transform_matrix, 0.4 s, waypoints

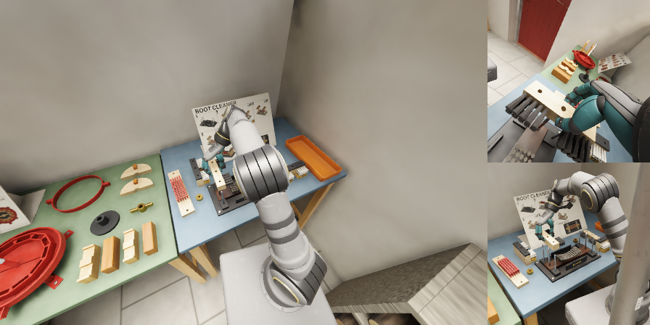R 429 153 177, -21 -3 -98, -16 99 0, 24, tips 13 20 104, 20 57 105, 6 57 105. Base. Camera 17 141 658, 66 -16 -74, -23 -97 0
matrix: -0.964 -0.164 -0.209 0.429 -0.160 0.987 -0.033 0.153 0.211 0.001 -0.977 0.177; gripper: 0.024; thumb: 0.013 0.020 0.104; index: 0.020 0.057 0.105; middle: 0.006 0.057 0.105
base: 0.000 0.000 0.000

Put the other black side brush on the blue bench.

matrix: -0.841 0.505 -0.196 0.494 0.494 0.863 0.107 0.128 0.223 -0.007 -0.975 0.178; gripper: 0.009; thumb: 0.016 0.045 0.095; index: 0.018 0.044 0.101; middle: 0.004 0.045 0.100
